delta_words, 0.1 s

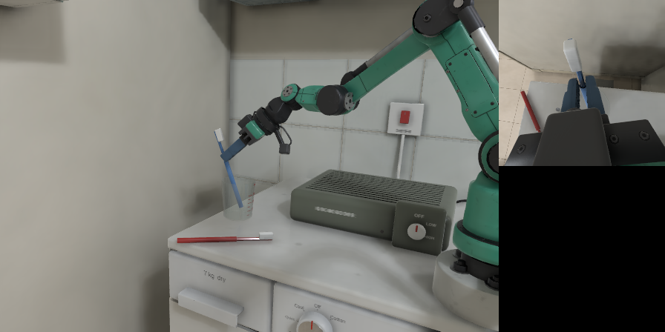R -39 155 789, -70 68 19, 27 0 96, 9. Camera 287, 1 22 98, 100 -3 0

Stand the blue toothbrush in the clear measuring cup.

R right 2 down 9 near 1 open 19
